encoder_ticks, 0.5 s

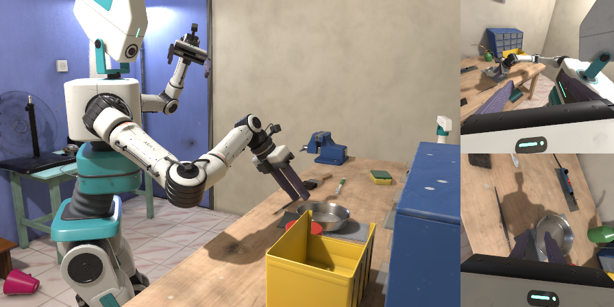R joints 50 49 -46 110 -142 88 21, 584 -306 69, 59 -14 -80, 25 -90 35, 40. L joints 76 43 -20 104 -45 91 2, 327 104 437, -18 -91 -38, -94 4 35, 128. Torso joints 368. Camera 110 -1253 449, 26 94 -24, 96 -26 0
2618,2609,1527,3295,429,3051,2286,40,2912,2541,1820,3237,1535,3078,2072,128,368

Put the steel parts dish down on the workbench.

2715,2619,1578,3383,528,3209,2301,40,2912,2541,1820,3236,1535,3078,2073,128,368
